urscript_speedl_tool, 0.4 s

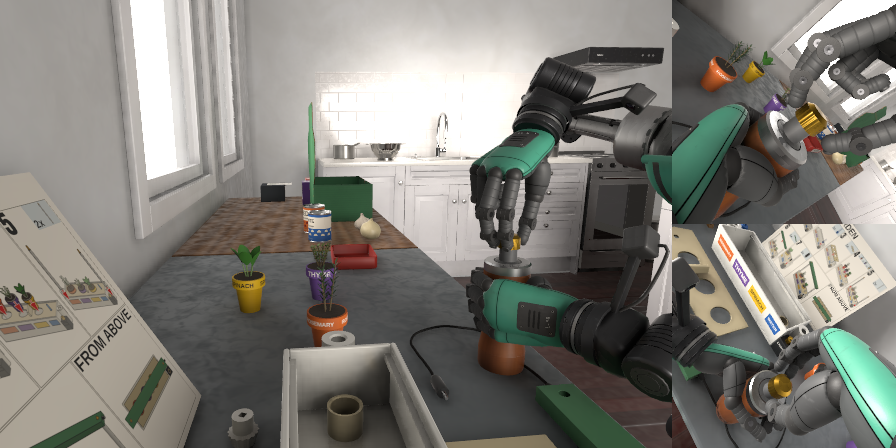R 218 126 529, -5 100 -2, -80 -5 -60, 33, tips 15 23 124, 24 71 125, 6 71 125, -10 40 63, -21 39 56. L 219 192 572, 11 3 99, 99 0 -11, 9, tips 16 -34 122, 21 -61 124, 4 -53 123, -12 -59 122, -27 -66 108. Base. Camera 299, 0 20 98, 100 1 0

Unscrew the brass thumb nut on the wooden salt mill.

speedl(in_tool([0.003, 0.003, -0.002, -0.02, -0.08, 2.10]), a=5) # right
rq_move(169) # right
set_thumb([0.000, 0.002, 0.000]) # right
set_index([0.000, -0.003, 0.000]) # right
set_middle([0.000, 0.000, 0.000]) # right
set_ring([0.000, 0.000, 0.006]) # right
set_little([0.000, 0.000, 0.003]) # right
speedl(in_tool([0.000, 0.000, 0.000, 0.00, 0.00, 0.00]), a=5) # left
rq_move(255) # left
set_thumb([0.000, 0.000, 0.000]) # left
set_index([0.000, 0.000, 0.000]) # left
set_middle([0.000, 0.000, 0.000]) # left
set_ring([0.000, 0.000, 0.000]) # left
set_little([0.000, 0.000, 0.000]) # left
set_base([0.000, 0.000, 0.000])
